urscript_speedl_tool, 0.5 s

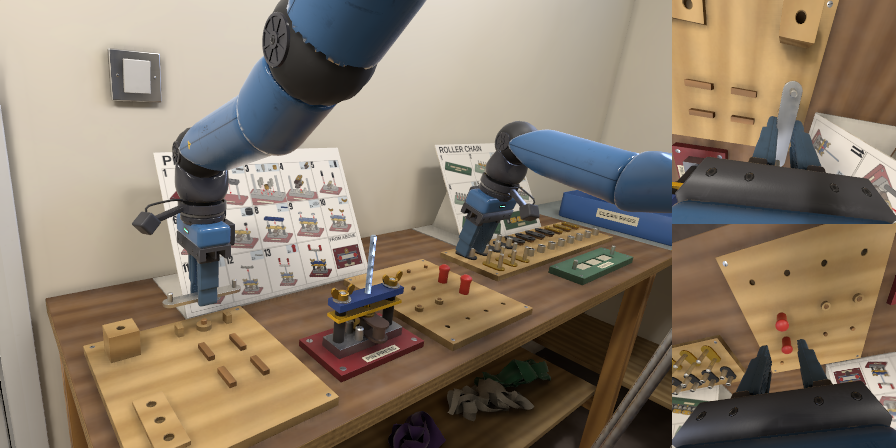R 295 288 844, -15 97 21, -82 0 -57, 38. L -185 328 642, 0 100 -1, -61 1 79, 21. Base. Camera 1204, 2 30 96, 100 -7 0

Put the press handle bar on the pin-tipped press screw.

speedl(in_tool([0.000, 0.000, 0.000, 0.00, 0.00, 0.00]), a=5) # right
rq_move(152) # right
speedl(in_tool([-0.091, -0.070, -0.074, 0.00, 0.00, -0.02]), a=5) # left
rq_move(255) # left
set_base([0.000, 0.000, 0.000])
